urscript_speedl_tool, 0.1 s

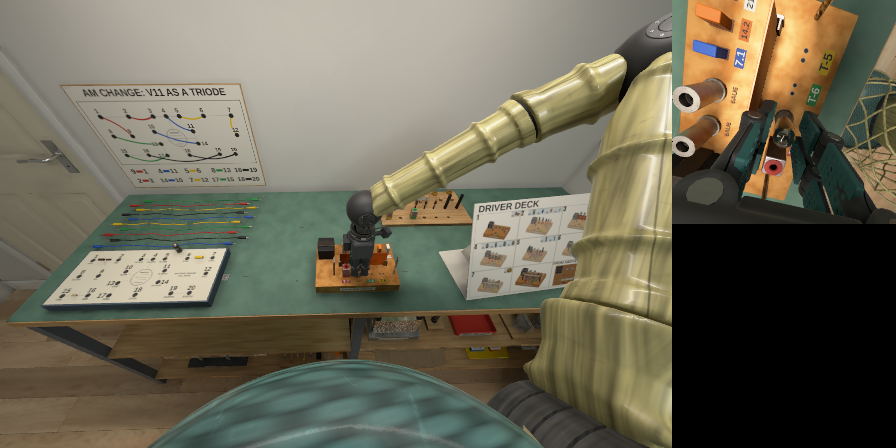R 69 591 412, 1 100 0, 3 0 -100, 28. Base. Camera 680, 0 71 71, 100 0 0

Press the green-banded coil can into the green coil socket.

speedl(in_tool([0.005, -0.006, -0.090, 0.00, 0.00, 0.00]), a=5)
rq_move(191)
set_base([0.000, 0.000, 0.00])
